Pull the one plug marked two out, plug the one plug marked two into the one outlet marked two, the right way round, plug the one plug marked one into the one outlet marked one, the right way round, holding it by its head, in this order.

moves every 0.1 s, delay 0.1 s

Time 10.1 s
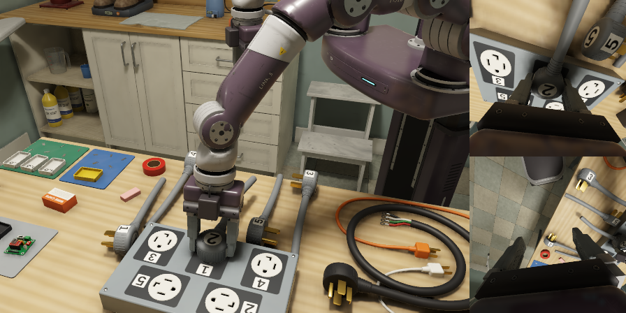C533 R505584463501600501531500405094e546484501 L487629377496599484598501480057e538525409

L499484500499500500500
L501484500499500505500
L500484500499500502500
L497484501498500497500
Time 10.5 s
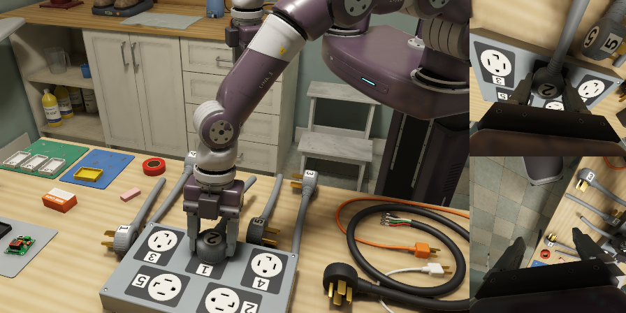C533 R505584463501600501531500405094e545484501 L487628377496599484598501480057e538524409

L498484501498500499500
L500484501
L500484500499500503500
hold
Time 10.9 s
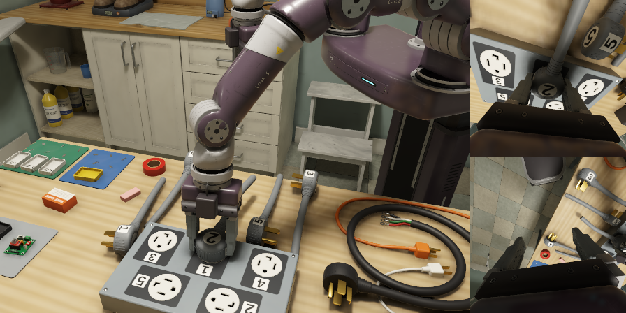C533 R505584463501600501531500405094e545484501 L487628377498599483598499480057e537525409

hold
L501484500499500503500
L501485500
L499485500498500500500
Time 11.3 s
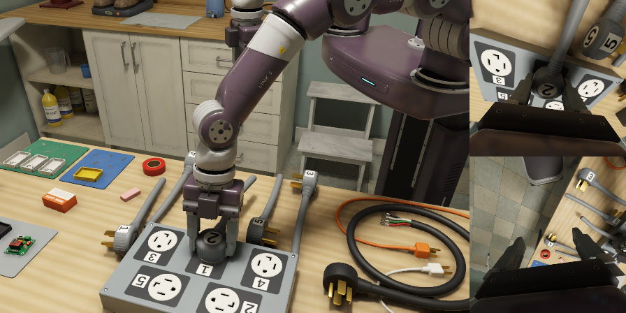C533 R504584463501600501531500405094e545484501 L487628377496599484598500480057e538524409

L497485501498500497500
L499484501498500500500
L501484500499500505500
L500484500499500502500
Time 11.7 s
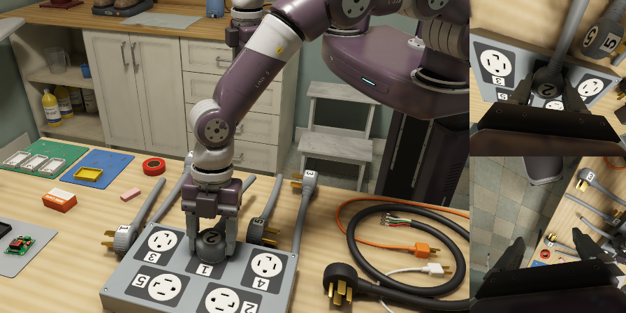C533 R504584463501600501531500405094e545484501 L487628377497599483598500480057e537525409

L497484501498500497500
L499484501498500500500
L501484500499500505500
L500484500499500502500
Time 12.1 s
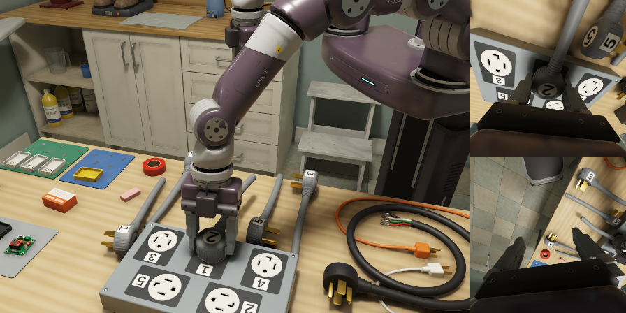C533 R504584463501600501531500405094e545484501 L487628377497599483598500480057e537525409

L497484501498500497500
L499484501499500500500
L502482500500500505500
L502471500
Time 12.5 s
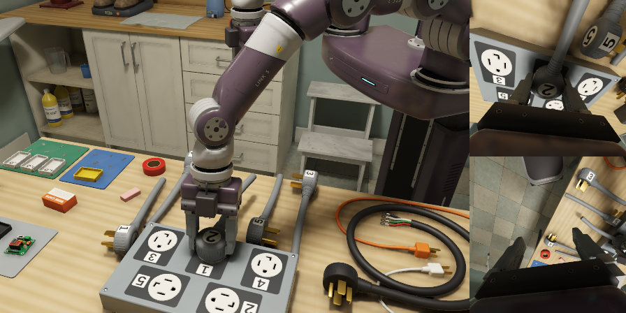C533 R504584463501600501531500405094e545484501 L487627377497599484598500480057e538525409

L501460501499500499500
L501468500499502498500
L503492500500504498500
L501500496500508499500
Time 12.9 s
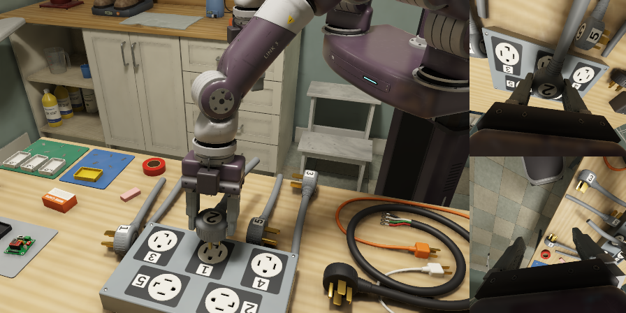C533 R506584464500600500531500405094e545484501 L488616376496598483598500478057e540517410

L501498493500512500500
L503497492500516500500
L504497491500518500500
L504498491500518500500
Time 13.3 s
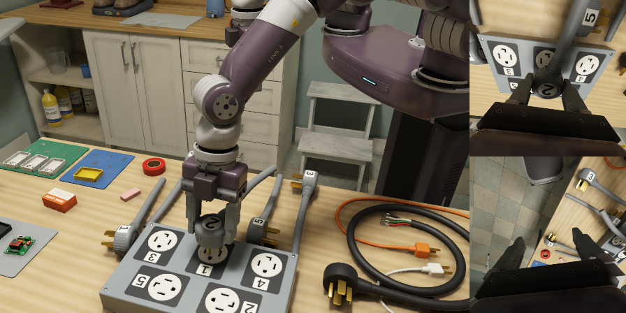C533 R504584463501600501531500405094e545484501 L488616373494598484593500462057e541517408

L502499490500518500500
L502499491500519499500
L502499490500519499500
L503498491500518500500
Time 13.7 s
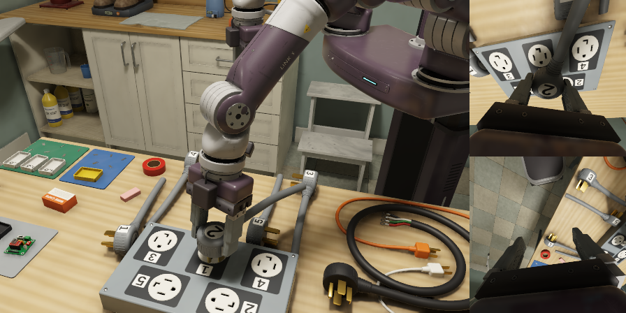C533 R505584463501600500531500405094e545484501 L489617368490599487576499435057e543517404

L503498491500518500500
L503498491500519500500
L503498490500519500500
L503499490500518500500
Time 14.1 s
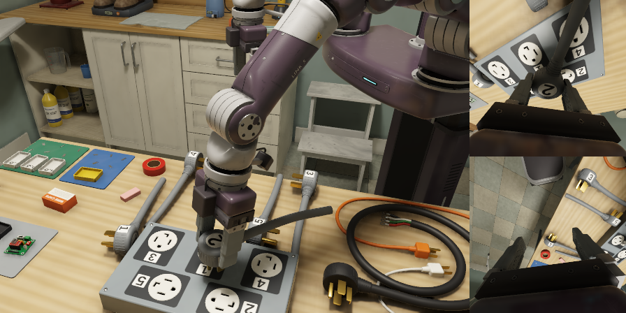C533 R505584463501600500531500405094e545484501 L489617363486599490555500417057e544518401

L503498491499518500500
L503498491499518500500
L503498491500519500500
L503498491500519500500
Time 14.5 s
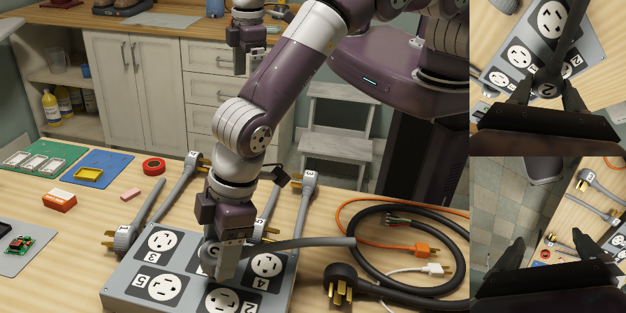C533 R505584463501600500531500405094e545484501 L490617359484598494534499406057e546520397

L503498491499518500500
L503499491499518500500
L503498491500518500500
L503498492500518500500
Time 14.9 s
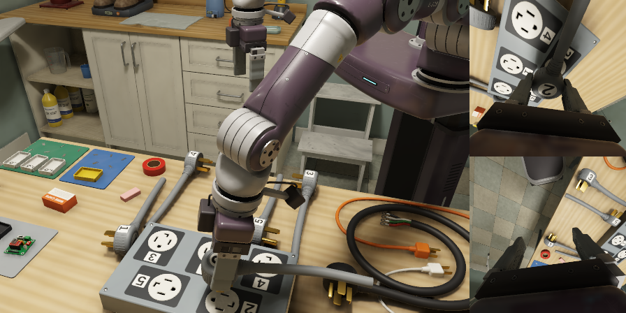C533 R505584463501600500531500405094e545484501 L491618354482598499502500400057e547523393

L503499492499516500500
L503499495499511500500
L502498497499507500500
hold
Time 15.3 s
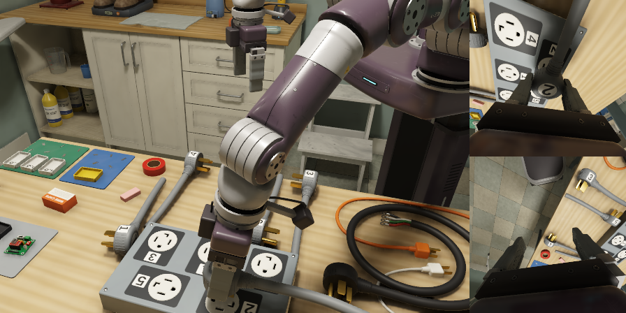C533 R505584463501600500531500405094e545484501 L492618351482598503482499402057e548527390

L501497501
hold
hold
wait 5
L501499502500501499500
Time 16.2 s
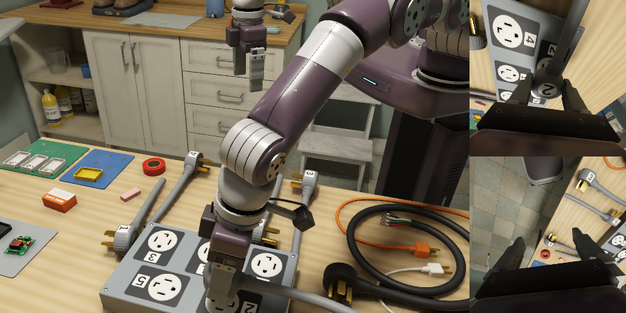C533 R505584463501600500531500405094e545484501 L492618351482598503480499402057e548527390

L500501502
L500503501501500500500
L500505501
L500505501
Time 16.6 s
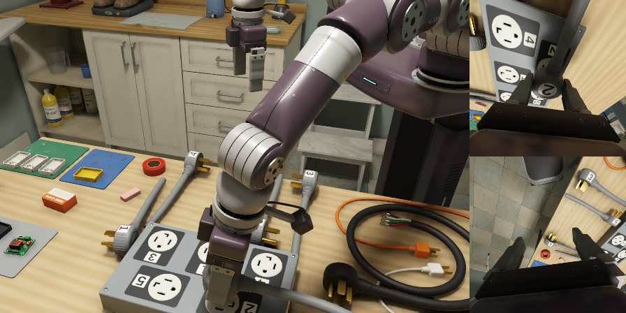C533 R505584463501600500531500405094e545484501 L492620351483598504480501402057e548529389

L500504502
L501505502
L501507501
L501508501
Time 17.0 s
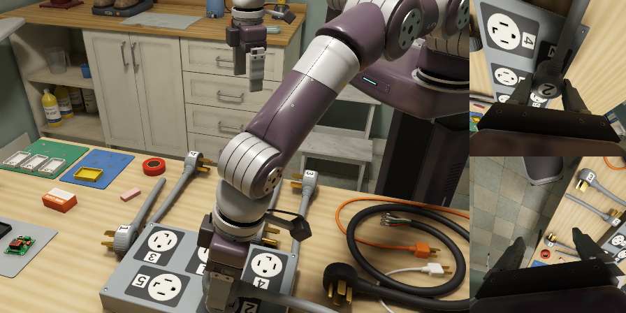C533 R505584463501600500531500405094e545484501 L491623351482598504480500402057e547531389

L501509501
L501507502
L501506502
L501507501500500499500
